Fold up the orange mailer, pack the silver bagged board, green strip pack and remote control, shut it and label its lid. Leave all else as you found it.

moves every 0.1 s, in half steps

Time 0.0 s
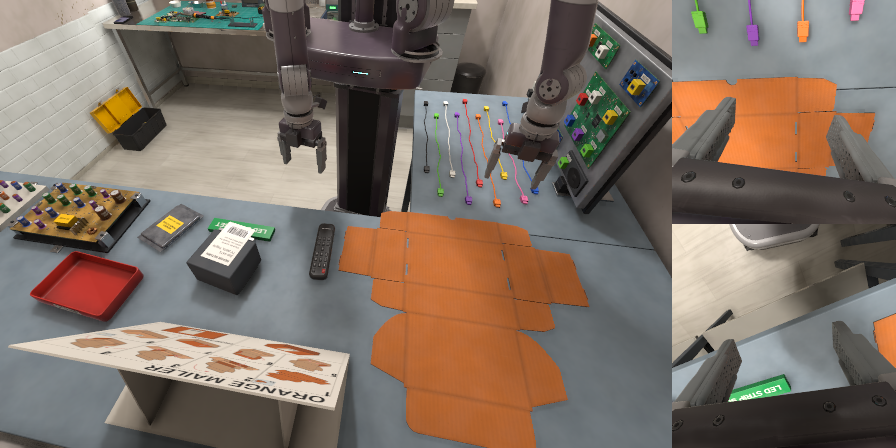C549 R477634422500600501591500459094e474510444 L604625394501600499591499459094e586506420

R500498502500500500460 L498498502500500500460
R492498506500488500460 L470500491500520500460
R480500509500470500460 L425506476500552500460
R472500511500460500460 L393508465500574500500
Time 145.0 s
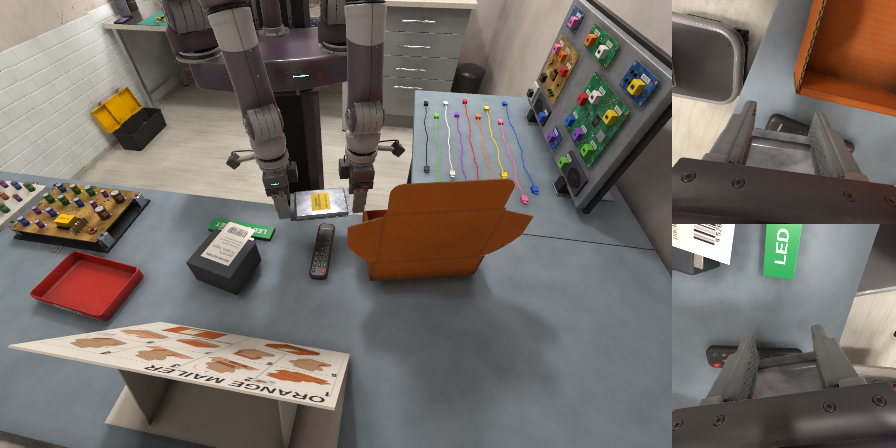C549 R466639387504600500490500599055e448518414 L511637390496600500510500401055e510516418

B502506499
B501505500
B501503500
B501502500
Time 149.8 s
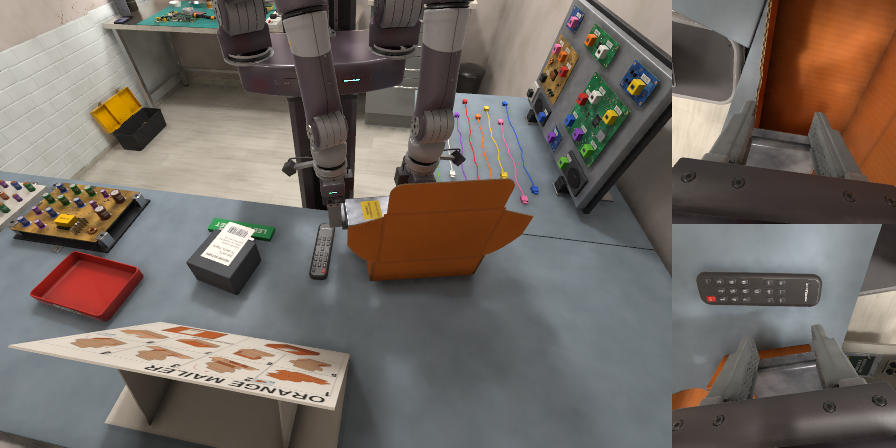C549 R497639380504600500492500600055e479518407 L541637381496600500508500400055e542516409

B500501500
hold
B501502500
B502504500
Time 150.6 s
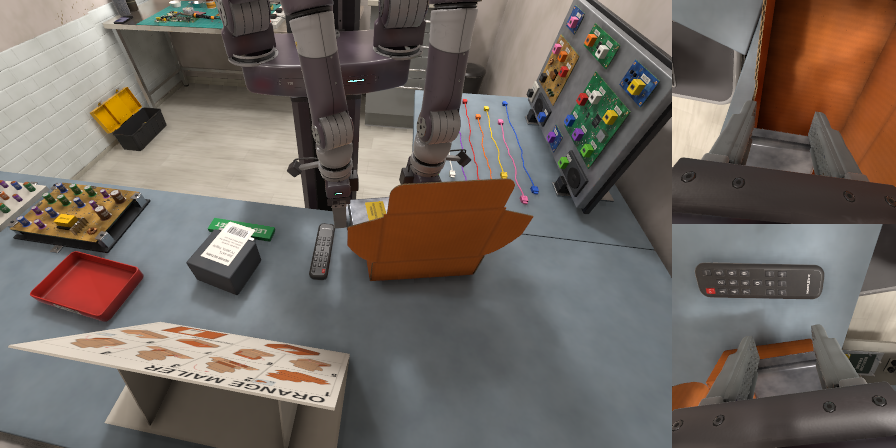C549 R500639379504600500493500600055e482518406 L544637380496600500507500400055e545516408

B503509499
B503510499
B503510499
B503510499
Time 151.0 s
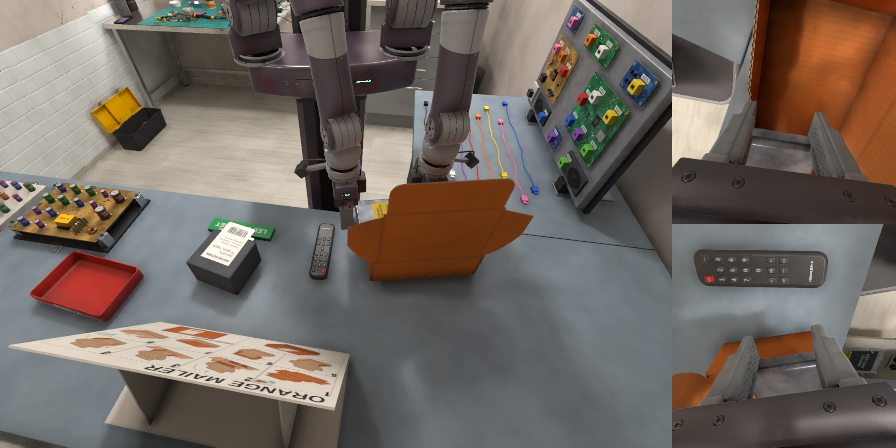C549 R504639378504600500493500600055e486518405 L549637379496600500507500400055e549516407

B503510499
B503510499
B502509499
B502508499
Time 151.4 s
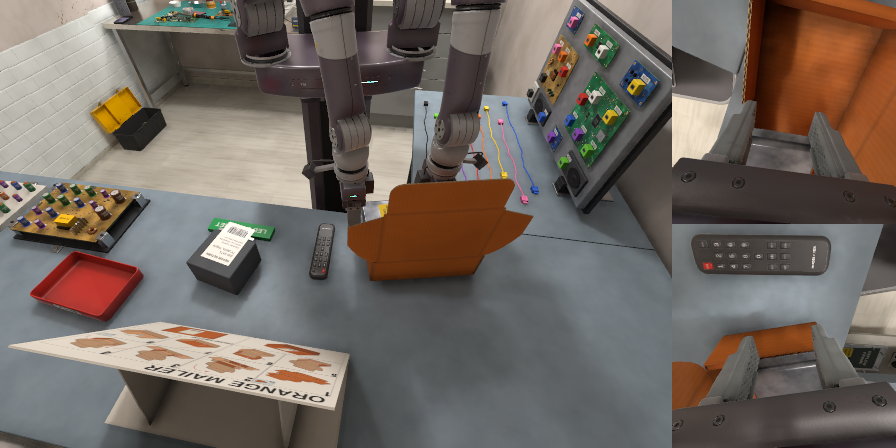C549 R508639377504600500493500600055e490518404 L552637378496600500507500400055e553516406

B502508499
B502507499
B502505499
B502504500
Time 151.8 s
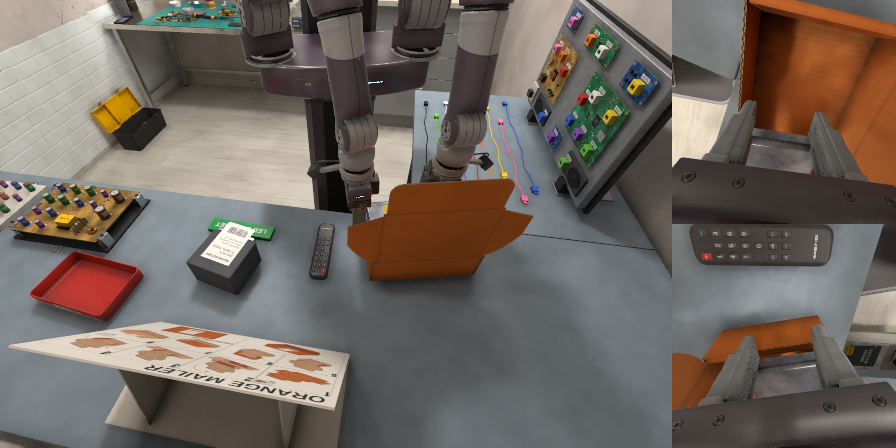C549 R510639376504600500494500600055e493518404 L555637377496600500506500400055e555516405

B501503500
B500502500
hold
B501503500
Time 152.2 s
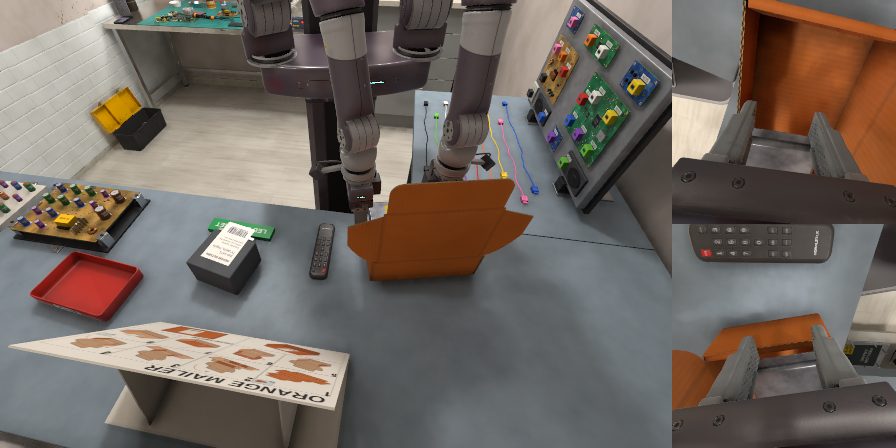C549 R511639376504600500494500600055e494518403 L556637377496600500507500400055e556516405

B502505499
B502508499
B503510499
B504513499
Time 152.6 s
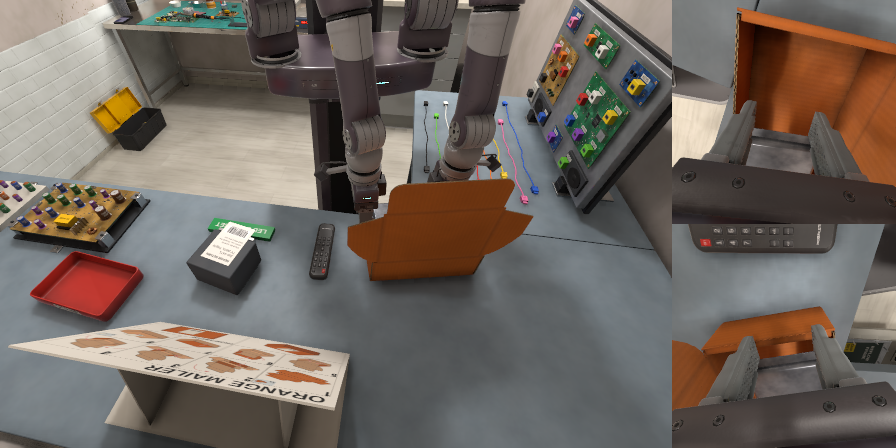C549 R514639375504600500494500600055e497518403 L559637376496600500506500400055e559516404

B504514498
B504515498
B504515498
B504515498
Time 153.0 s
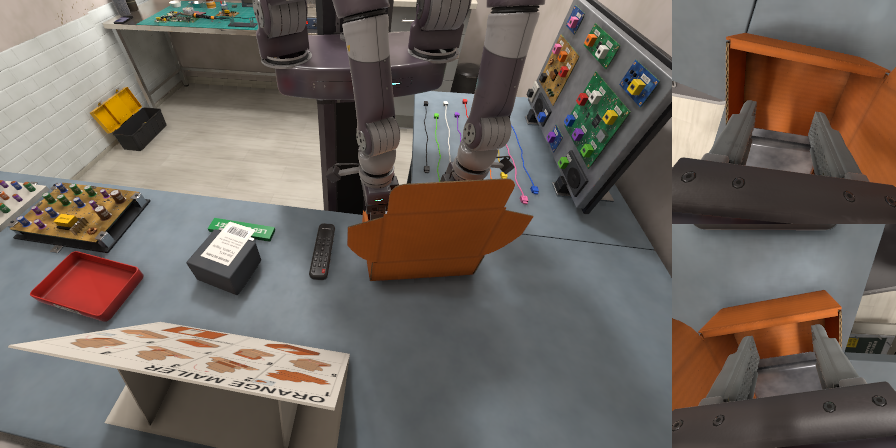C549 R520639374504600500494500600055e503518401 L565637374496600500506500400055e566516402

B504514499
B504512499
B503510499
B502507499
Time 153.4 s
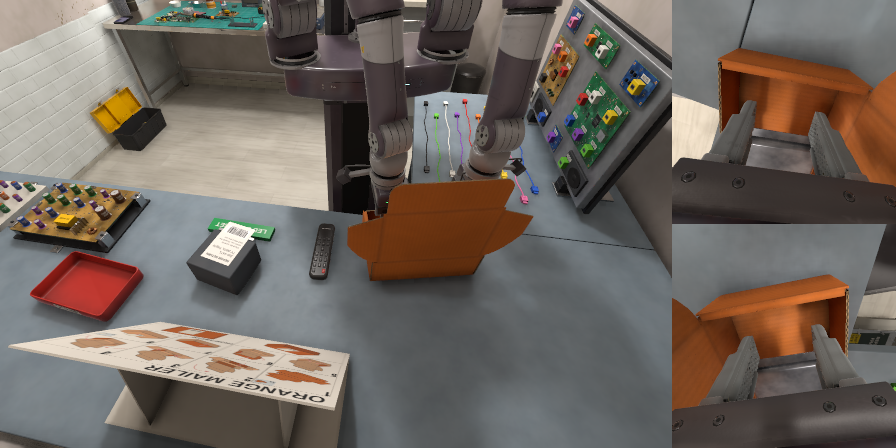C549 R525639372504600500495500600055e508518400 L570638373496600500505500400055e571516401

B501504500
hold
hold
hold
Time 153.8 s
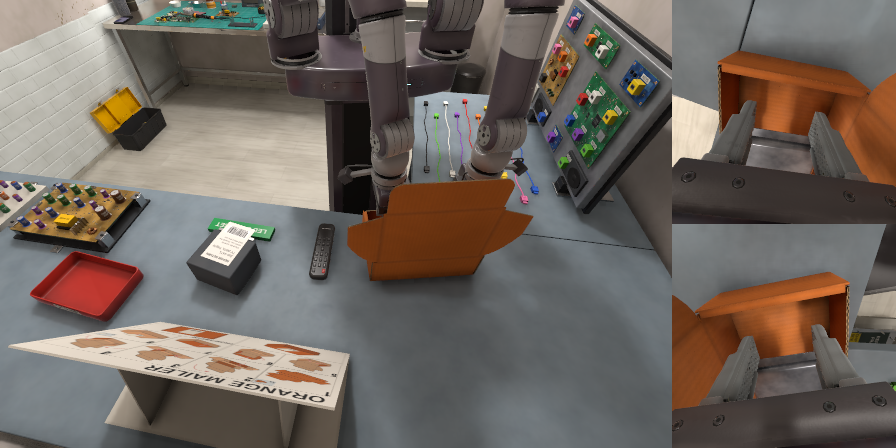C549 R526639372504600500495500600055e509518400 L570637373496600500505500400055e572516400

hold
hold
R508504486 L494506490
R509514474 L495516480
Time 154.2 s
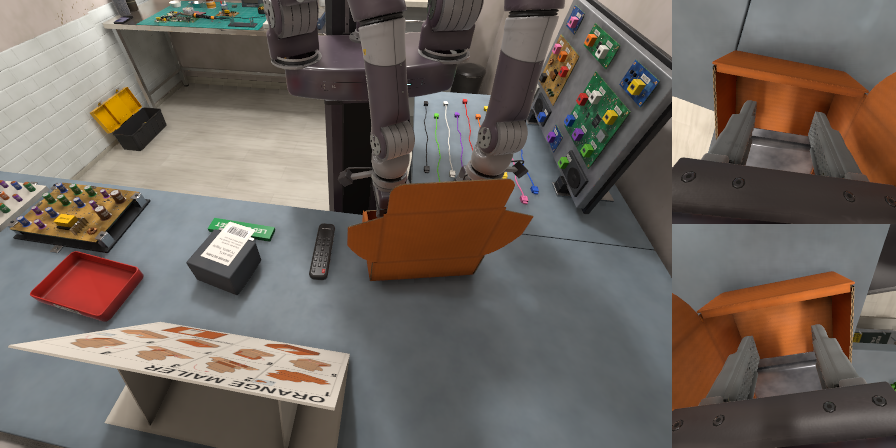C549 R526640371504600500495500600055e509519399 L571639371496600500505500400055e572517400

R509538480 L495540484
R508560490 L494562496
R508572496 L492574502
R506572498 L492574504
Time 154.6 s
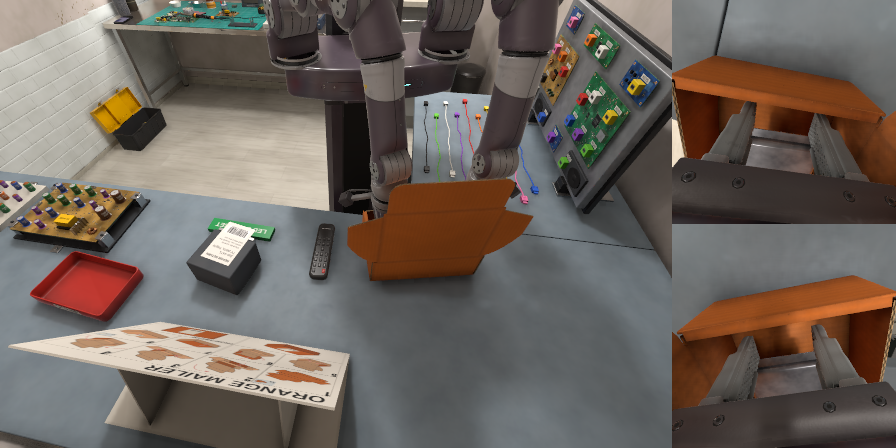C549 R526654369504600501495499600055e510530395 L571652369496600500505500400055e572528395

R508558498 L492560504
R508542498 L492542502
R508524496 L492526502
R506514498 L492516504
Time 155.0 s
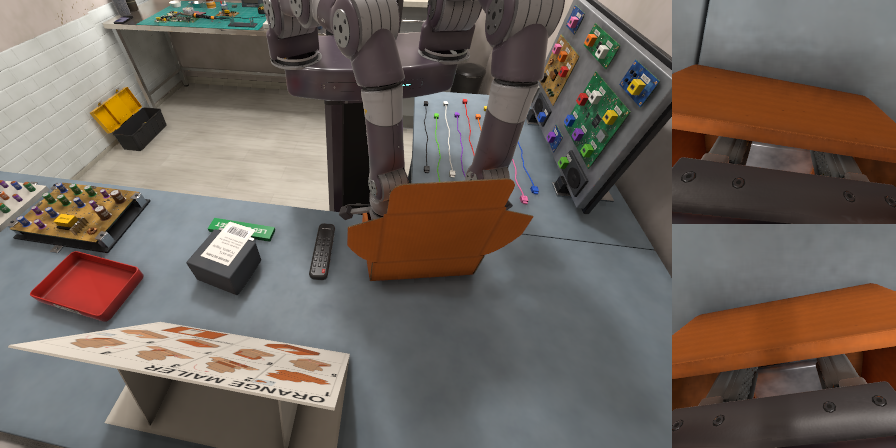C549 R526663369504600501495500600055e511540393 L571661369496600500506500400055e572538393

L492506502
hold
hold
R502498496 L498498502500500502503
R498494496 L502494504
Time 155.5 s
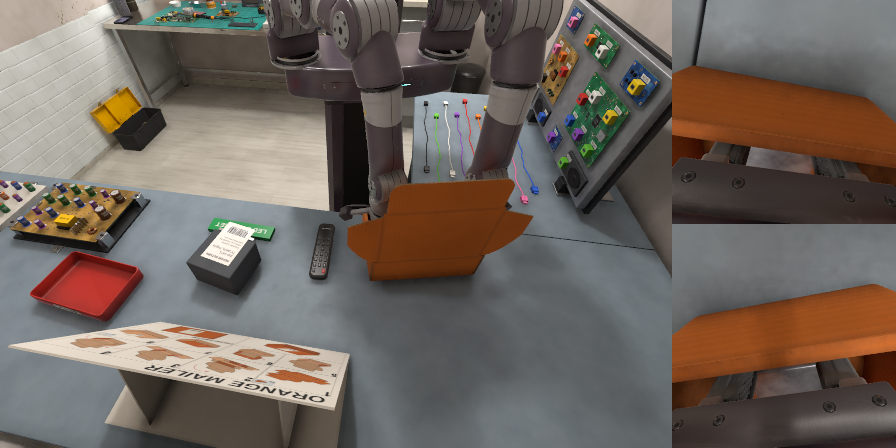C549 R526663369504600500495500600055e511541393 L571662369496600500506500400058e573539393

R496476500500500498503 L502476504
R496454504 L500454504
R496428510 L500428508
R491412516 L502410514
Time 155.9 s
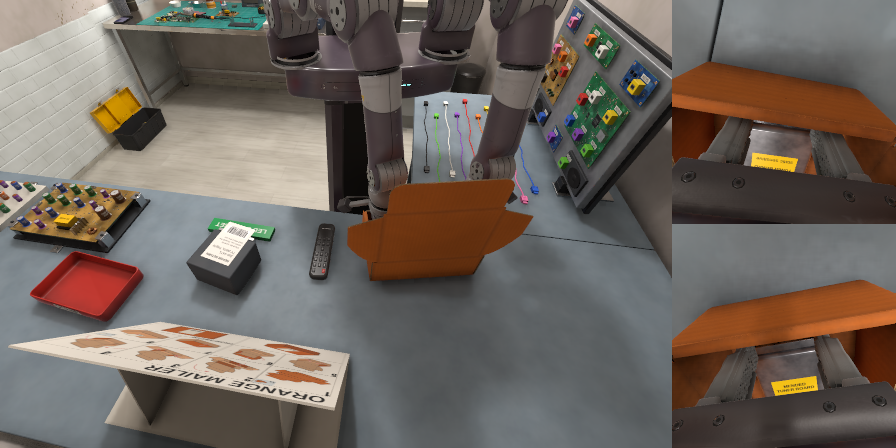C549 R526654369505600500495500600058e510532395 L571653370495600499505500400058e573530395

R475414521500494500500 L514396514500502500500
R451428524500488502500 L530390511500502498500
R417460523 L554396504500496498500
R387490522500498502500 L574402498502490496500
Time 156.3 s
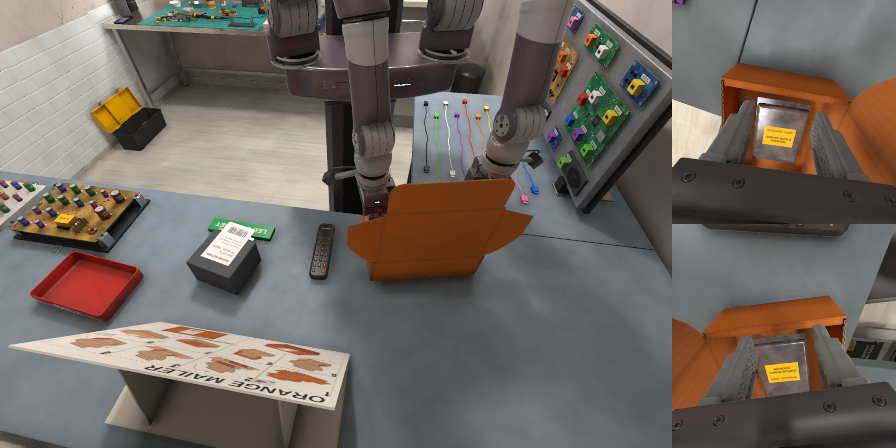C549 R515639374505600500489501599058e502517398 L578630372496600498506498400058e577511404

R373504524498504502500 L582406493502488496500
R369506526498508504500 L584408487502488496500
R371506530500510504500 L573420472
R371506530500512504500 L558436452502500496500
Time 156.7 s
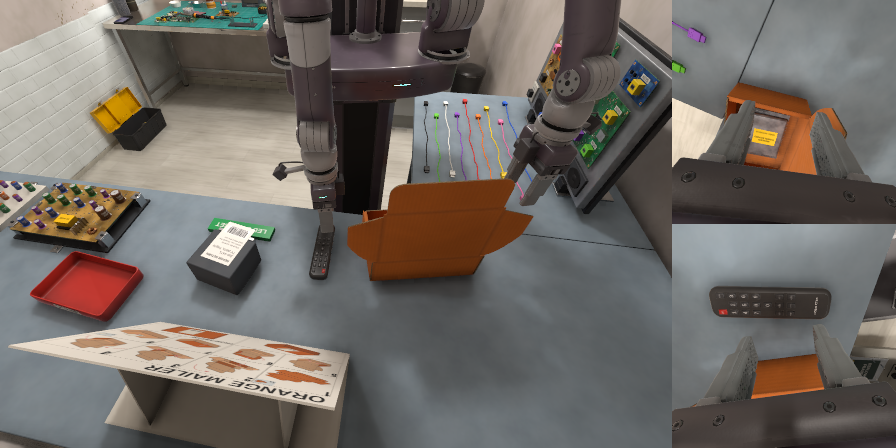C549 R489640378504600499494502600058e484514396 L595611369497600499513499401058e584500412

R369506530500516504500 L531464419502510496500
R369506528500516504500 L505486400500516496500
R369508530502516504500 L496498430500512496500
R371508532502518504500
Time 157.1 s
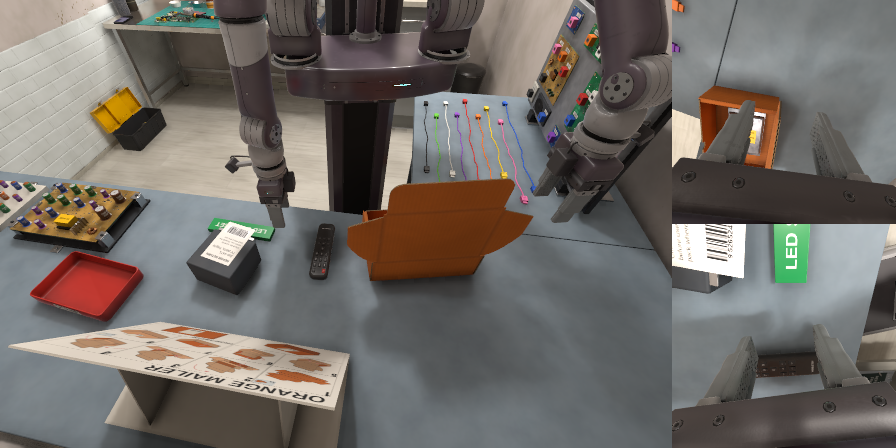C549 R461641383502600499506501600058e463515399 L599606352500600501506501400058e585506405

R373506536502518504500e398506505 Le498504498
R371506536500516504500e396506511 L500496504e500504500
R373508534500514502500e442508508 Le502500496
R381508530502512502500e415514529 L500500500e500502496
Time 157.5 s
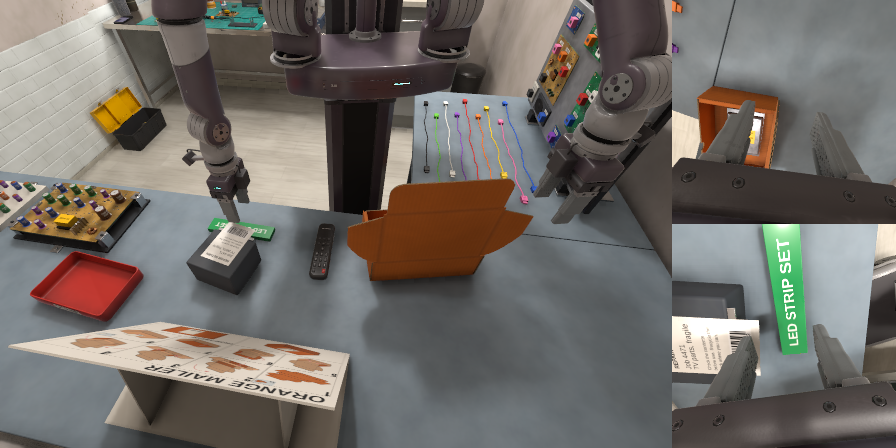C549 R434642389501600499518501598058e442516403 L599606352500600500505500400058e585506405

R423502520502508502500e451508516 Le500502498
R470500509e480504505 Le500504498
hold
hold
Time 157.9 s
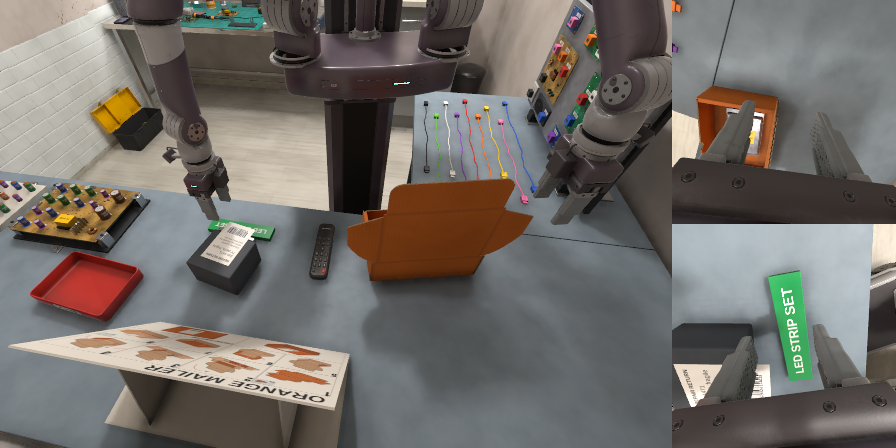C549 R424643391500600500521500598058e434517405 L599606351500600500505500400058e585507405

hold
hold
hold
hold
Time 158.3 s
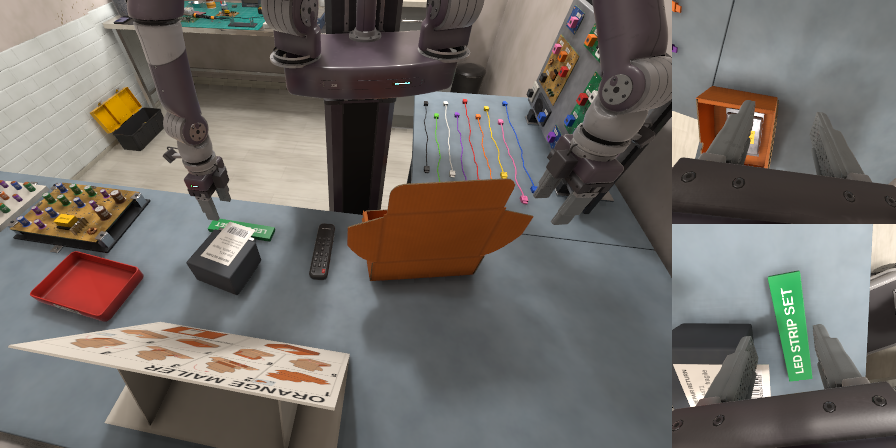C549 R424643391500600500521500598058e434517405 L599606351500600500505500400058e585507405

L502498500
hold
hold
hold
R504526504500502500503
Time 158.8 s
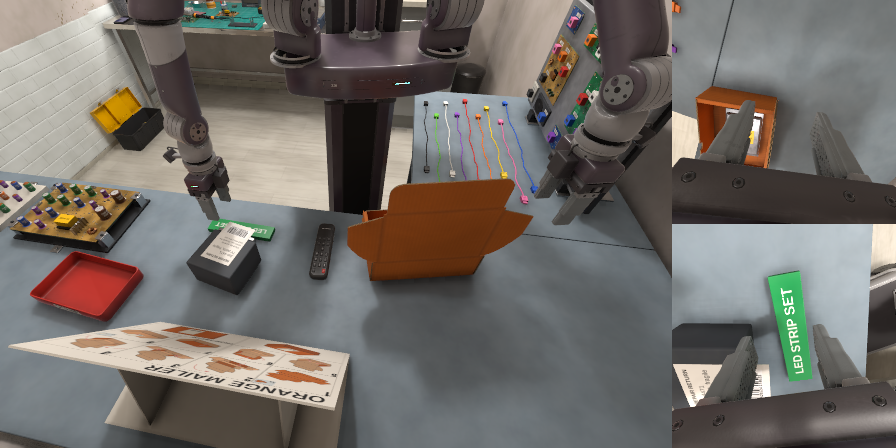C549 R424643391500600500521500598058e434517405 L599606351500600500505500400058e585507405

R506554508
R506566510498502500500
R504564510498502500500
R504556508
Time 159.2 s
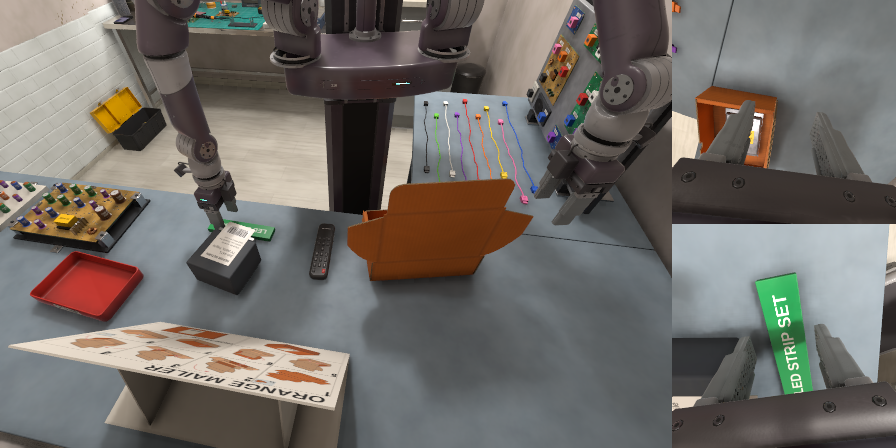C549 R425656393500600500523500597061e432529402 L599606351500600500505500400058e585507405

R502544504
R500530502
R500516500
hold
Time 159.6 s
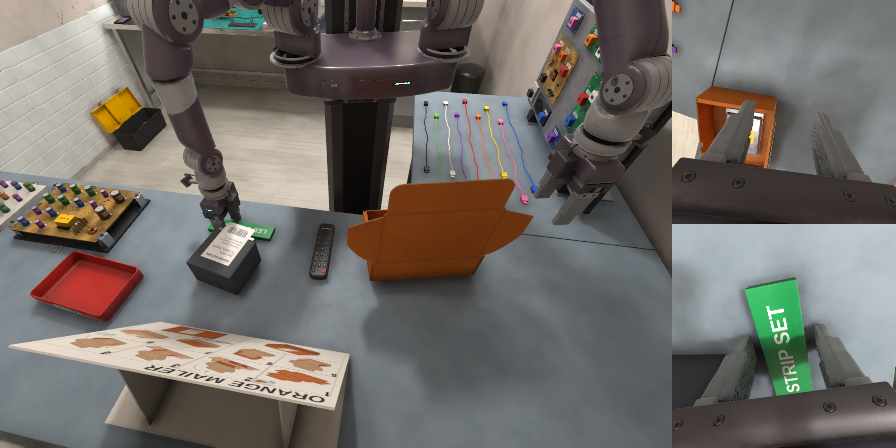C549 R426664393500600500523500597061e431537401 L599606351500600500505500400058e585507405

hold
R500498502
hold
R500498502500500500477
hold
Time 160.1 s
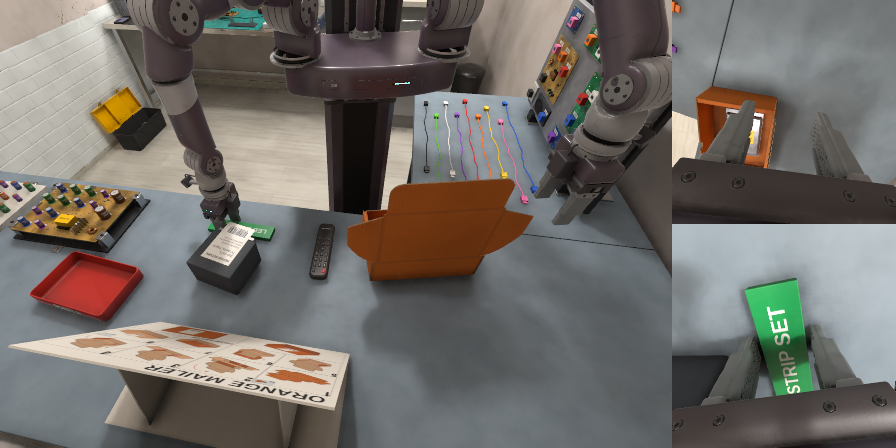C549 R426664393500600500523500597041e431537401 L599606351500600500505500400058e585507405

hold
hold
hold
R502488502
R500474502e508480510 Le500500498
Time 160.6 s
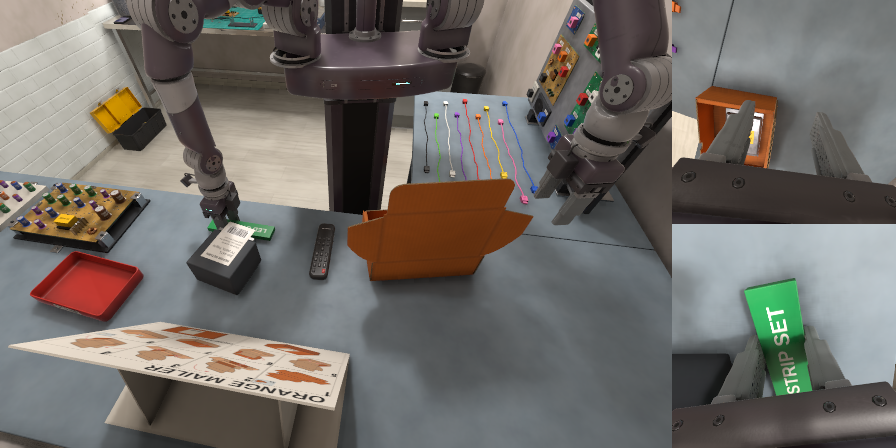C549 R426662393500600500523500597041e431536401 L599606351500600500505500400058e585507405

R500452502
R502430502
R502412504
R502410502
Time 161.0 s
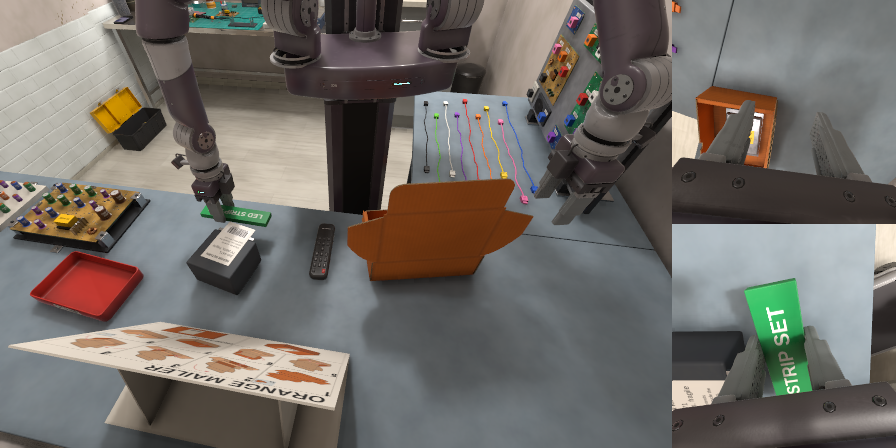C549 R425647393499600500523501597041e434523405 L599606351500600500505500400058e585507405

R502440502
R502478502
hold
hold
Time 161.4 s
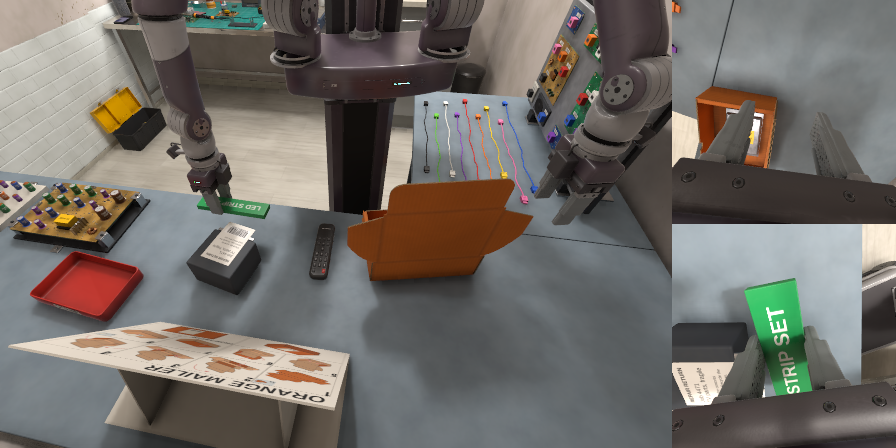C549 R426642393500600500523500597041e436516407 L599606351500600500505500400058e585507405

hold
R550496492500498500500
R599496481500494500500
R621496476500492500500
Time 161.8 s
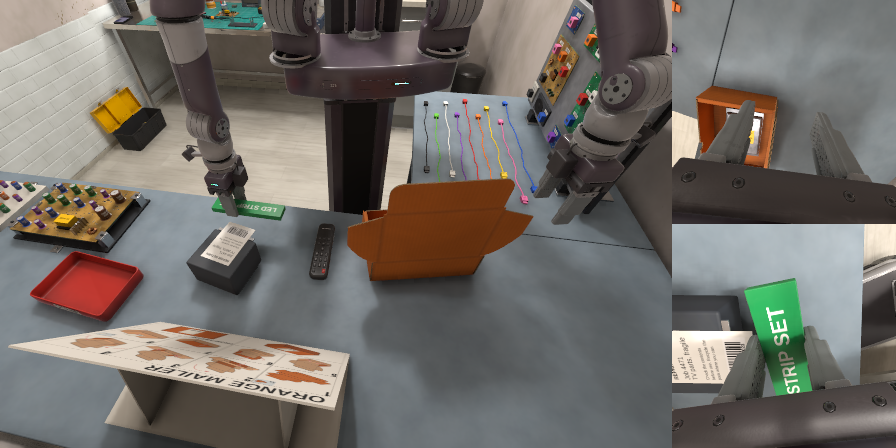C549 R439642390500600500520500598041e443515404 L599606351500600500505500400058e585507405

R621494476500492500500
R619496480500492500500
R619496480498492500500
R621496480498492498500
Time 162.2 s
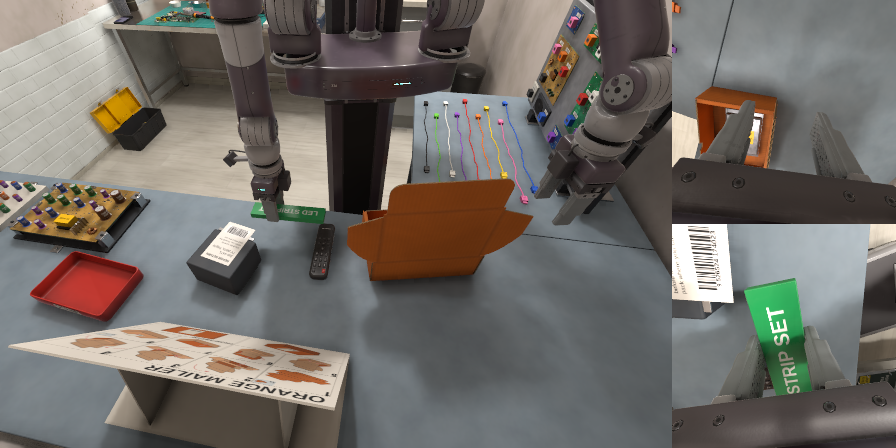C549 R464641385499600500514500599041e464514399 L599606351500600500505500400058e585507405

R623496480500492498500
R621498480500492498500
R621496478500494498500
R621496480500496498500
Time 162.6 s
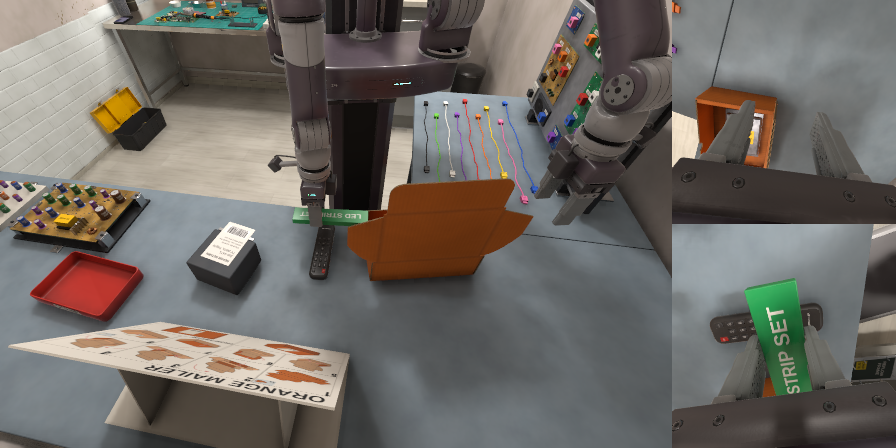C549 R490640380499600500509500600041e485515398 L599606351500600500505500400058e585507405

R619494478
R621494478
R621494478
R619496480500494498500
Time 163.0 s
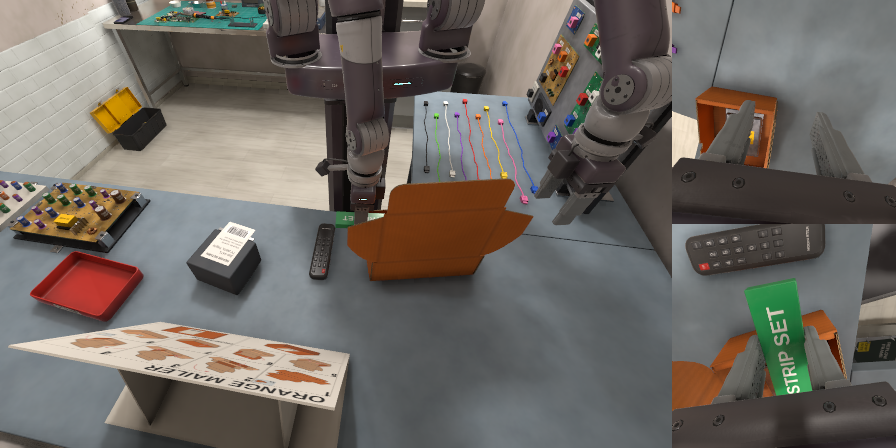C549 R515640375498600500508500600041e502517400 L599606351500600500505500400058e585507405

R619496478500486498500
R619504476500480498500
R609520480500480496500
R566554488500488496500
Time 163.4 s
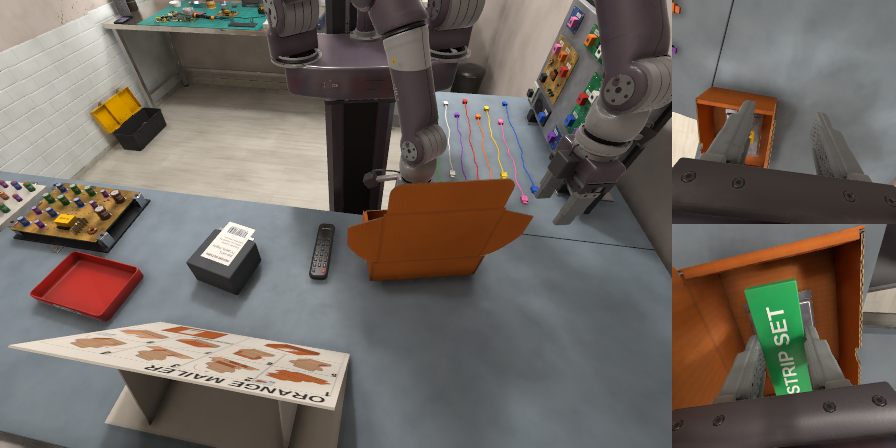C549 R539643370499600500495500600041e516525402 L599606351500600500505500400058e585507405

R524582495
R502574500498498498500
R498552502
R498532502
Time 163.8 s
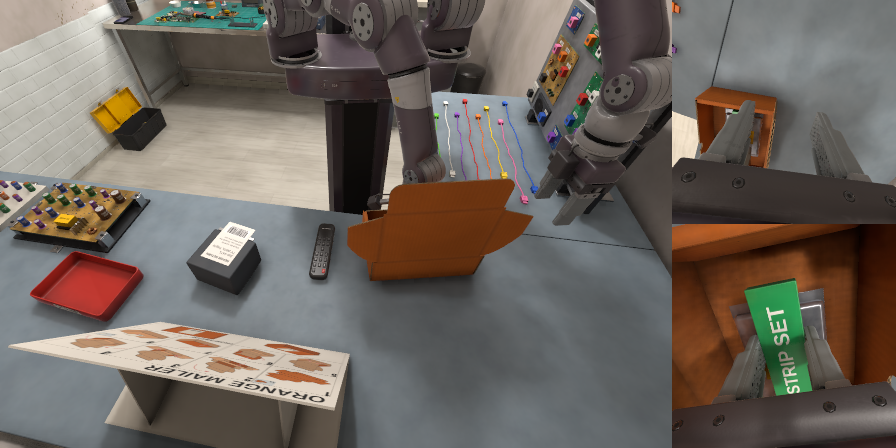C549 R540658370499600500494500600041e519539400 L599606351500600500505500400058e585507405

R498518502
hold
R498502502
hold
R498498502
hold
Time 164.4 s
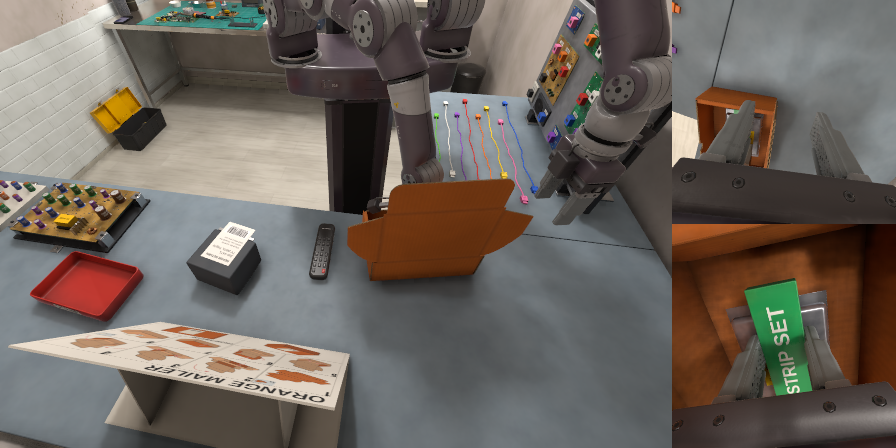C549 R540659370499600500494500600041e519542400 L599606351500600500505500400058e585507405

hold
R496498502
R496498500
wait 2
R498498502
hold
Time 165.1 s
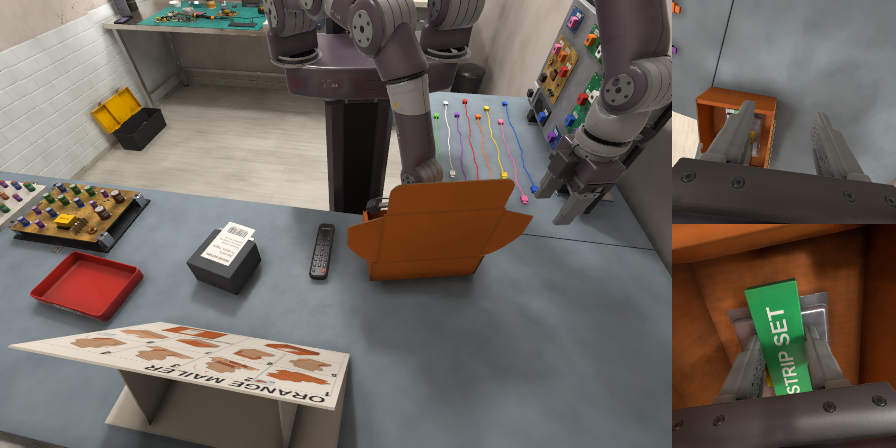C549 R539659370499600500494500600041e519542400 L599606351500600500505500400058e585507405

R498498502500500500521
hold
hold
hold
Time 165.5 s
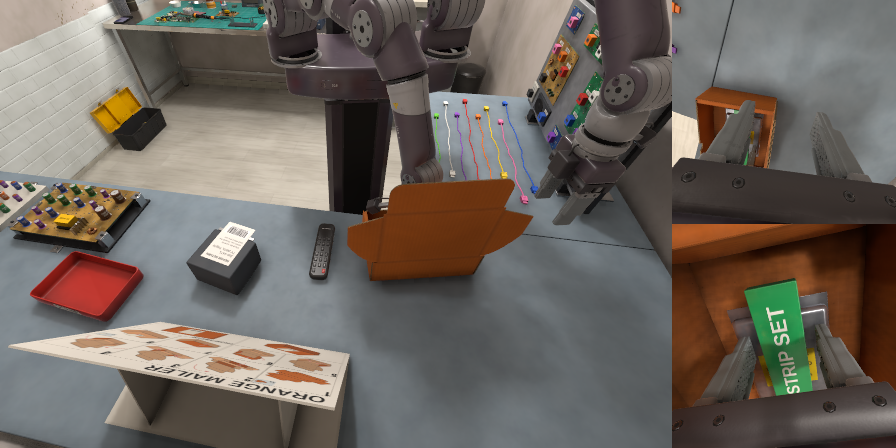C549 R539659370499600500494500600062e519542400 L599606351500600500505500400058e585507405

R498490502
R498476502
R498456506
R500434514
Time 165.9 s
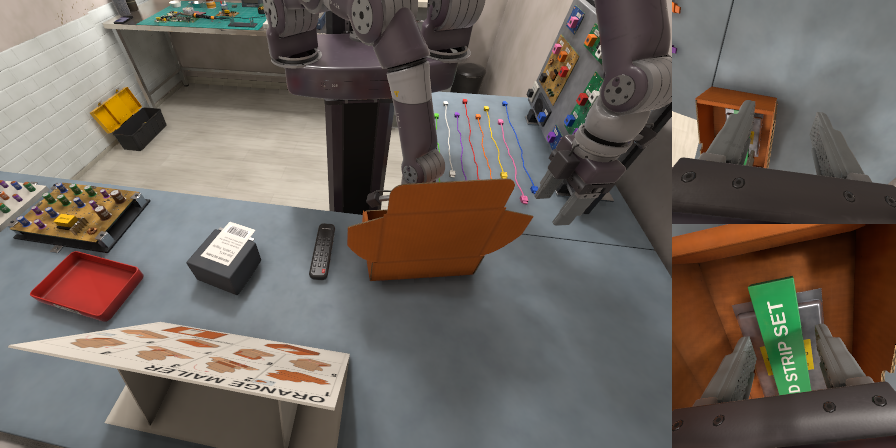C549 R539653370499600500494500600062e519537400 L599606351500600500505500400058e585507405

R483424521500512500500
R455426525500532500500
R425444520500556500500
R404470509500582500500
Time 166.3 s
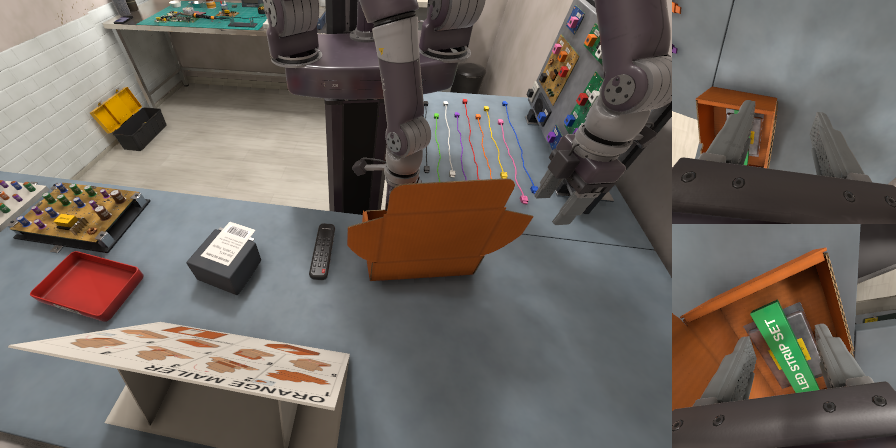C549 R528639374500600499525501597062e513521403 L599606351500600500505500400058e585507405

R392492503502598500500
R390500498502602500500
R394510495500604500500
R398526489500606500500
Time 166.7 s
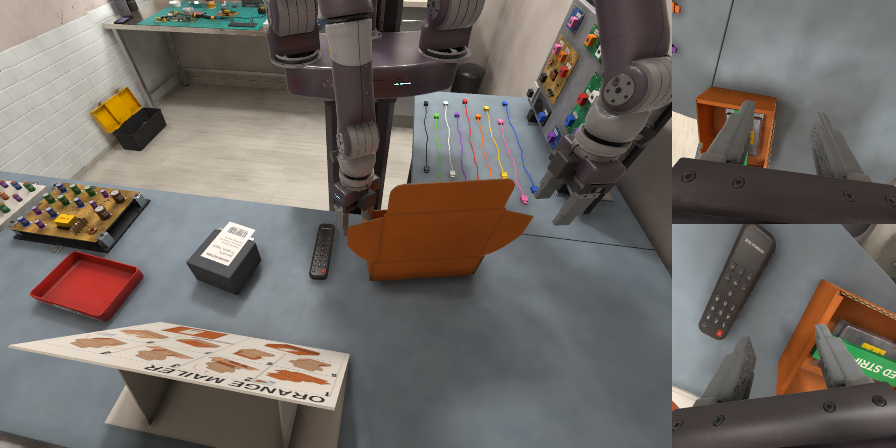C549 R506641373500600500585500552062e499517399 L599606351500600500505500400058e585507405

R402540485500606500500
R407548479498604500500
R426542484498582500500 L498498502
R464520493500540502500
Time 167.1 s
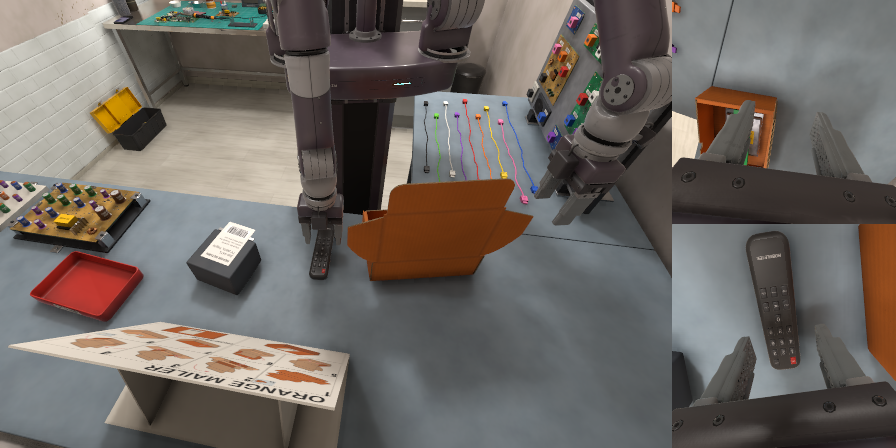C549 R489650369500600500599500489062e486525393 L599606351500600500505500400058e585507405

R490504500
hold
hold
hold
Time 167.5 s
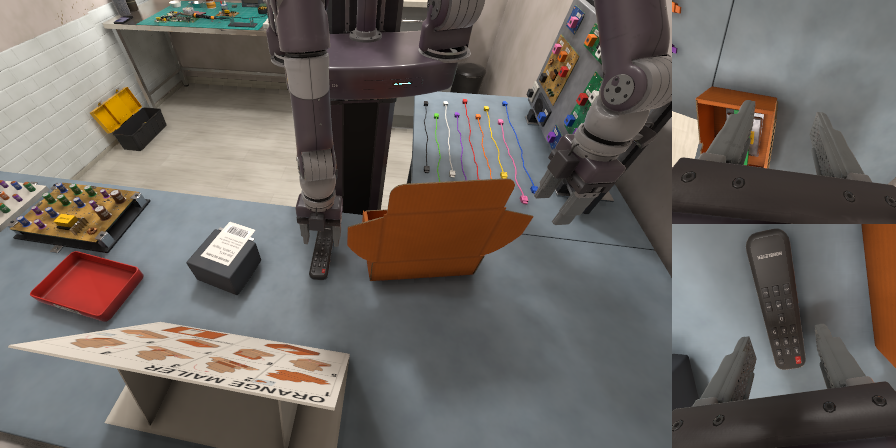C549 R489650369499600500599501488062e486526392 L599606351500600500505500400058e585507405

R498528510500502498503
R497556518
R498560512
R500548504
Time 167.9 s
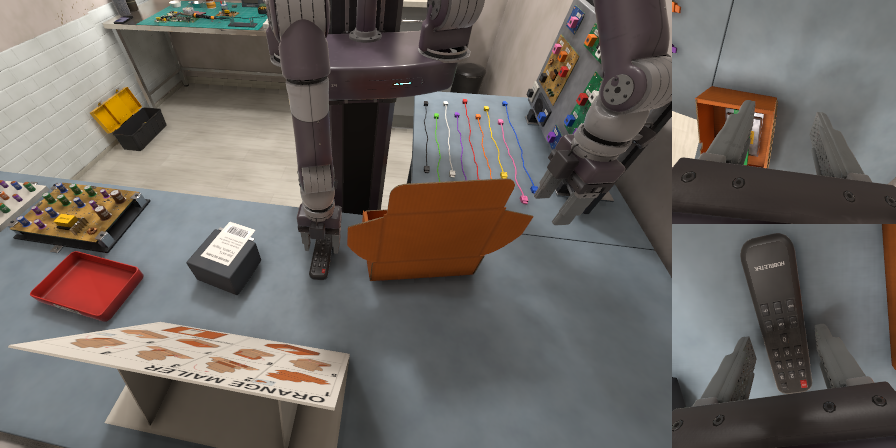C549 R488660371500600500599500487063e486534390 L599606351500600500505500400058e585507405

R500532502498500500503
R500516502
R500506502
hold
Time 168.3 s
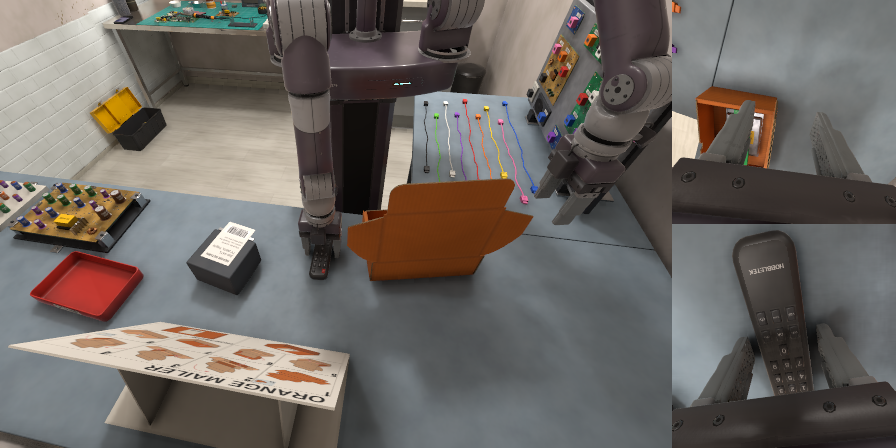C549 R489664372500600500599500487065e486539389 L599606351500600500505500400058e585506405

hold
hold
R498498502500500500476
hold
hold
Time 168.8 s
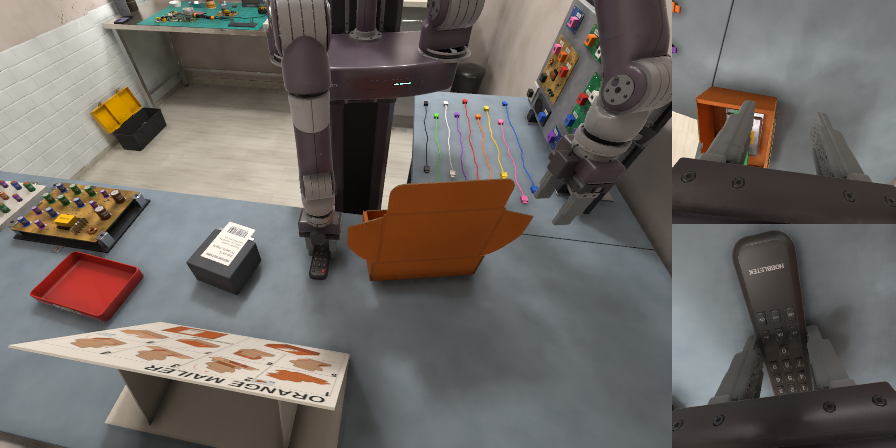C549 R488664372500600500599500487045e486539389 L599606351500600500505500400058e585507405

hold
R500492502
R500484502500500500494
R500466502
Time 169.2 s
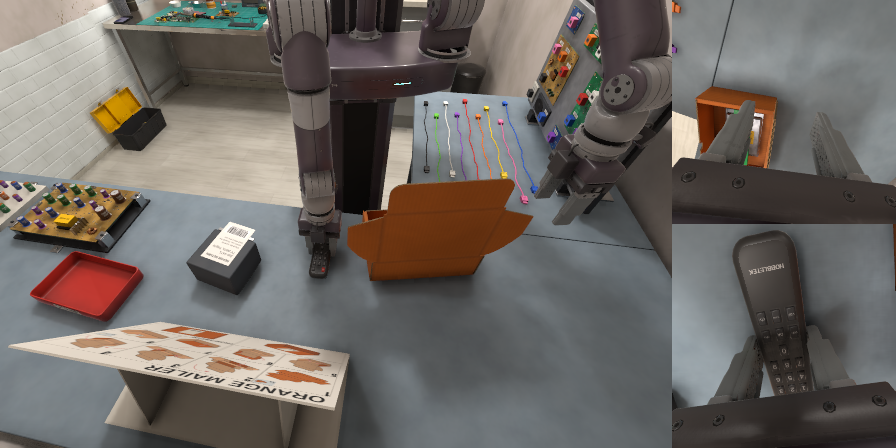C549 R488662372500600500599500487045e486537390 L599606351500600500505500400058e585507405

R500442502
R500420502
R498404502
R498420504
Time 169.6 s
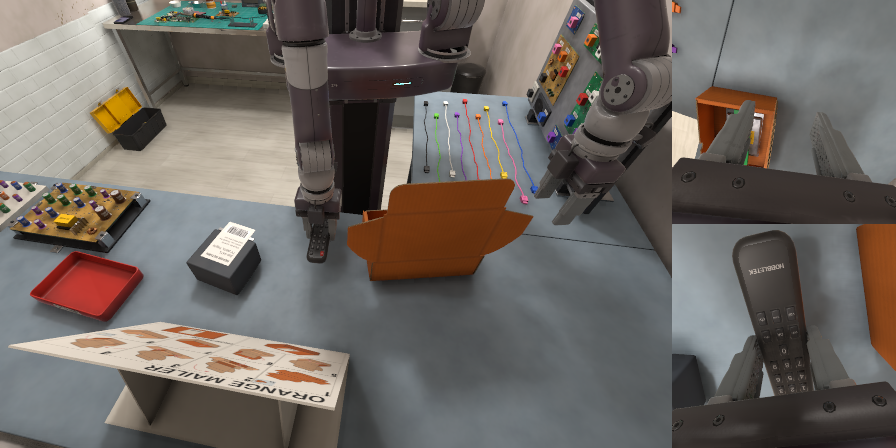C549 R489644371500600499599500487045e485522394 L599606351500600500505500400058e585507405

R500462504
R500490500
hold
hold
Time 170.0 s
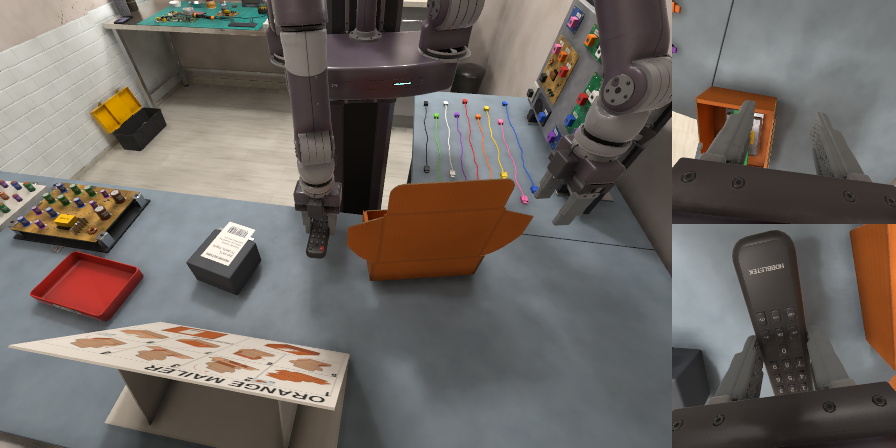C549 R489642372500600500599500487045e485518396 L599606351500600500505500400058e585507405

hold
R546490513500450500500
R593484523500402500500
R613484524500384502500
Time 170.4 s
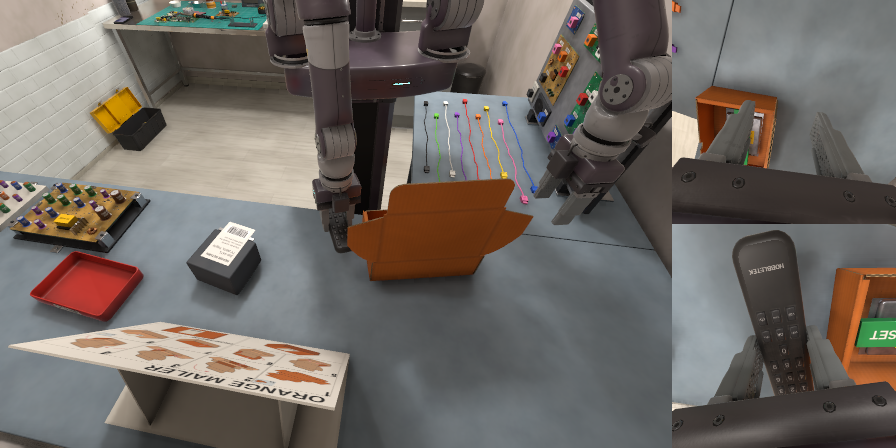C549 R501640374499600500594501533045e492517398 L599606351500600500505500400058e585507405

R613488518500386500500
R614492506500386498500
R614496496500388498500
R612498488500392500500
